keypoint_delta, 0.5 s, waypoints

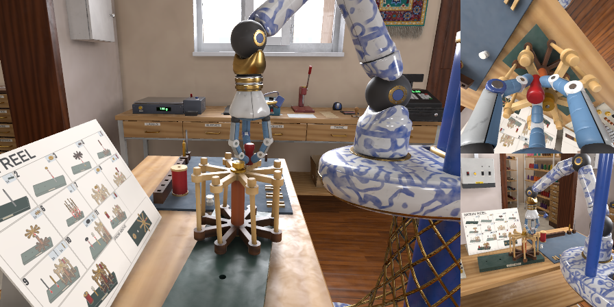R 45 210 696, 3 100 0, 11 0 -99, 10, tips 0 -16 146, 9 7 145, -10 6 146. Base. Camera 405, 0 28 96, 100 0 0

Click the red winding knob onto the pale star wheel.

R500500501500501505501501496t500524486i481482484m522482483 B500500500
